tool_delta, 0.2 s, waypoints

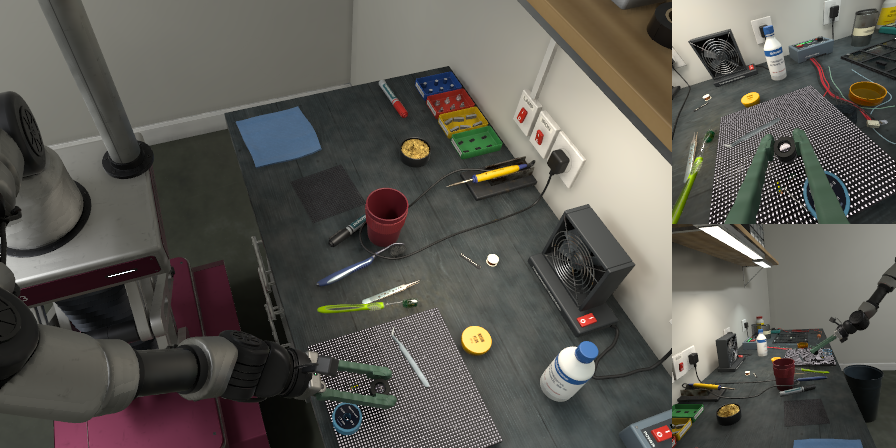R 82 868 320, 82 57 9, 10 1 -99, 27. Camera 919, 1 80 60, 100 -1 0

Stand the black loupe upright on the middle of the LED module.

R506499501500500500474
